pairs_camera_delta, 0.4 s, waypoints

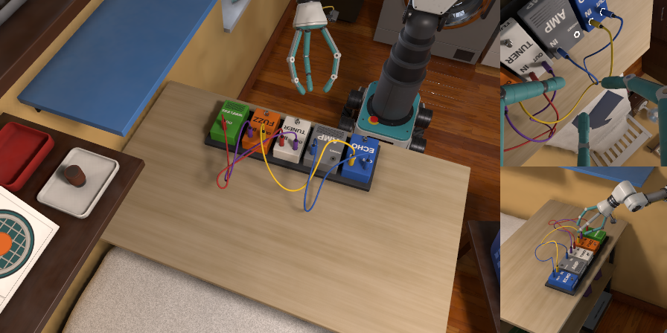R 158 -198 1084, 9 96 27, 6 27 -96, 53, tips 0 -34 200, 28 16 200, -28 16 200. Base. Camera 1842, -2 -53 -84

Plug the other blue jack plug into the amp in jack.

position x=+1 y=-20 z=-19 rotation rx=+0.2 ry=+0.5 rz=+0.7 grip=+53 thumb thumb_x=+0 thumb_y=-27 thumb_z=+0 index index_x=+25 index_y=+15 index_z=+0 middle middle_x=-25 middle_y=+14 middle_z=+0 | base forward=-1 left=+1 turn_left=+0.0
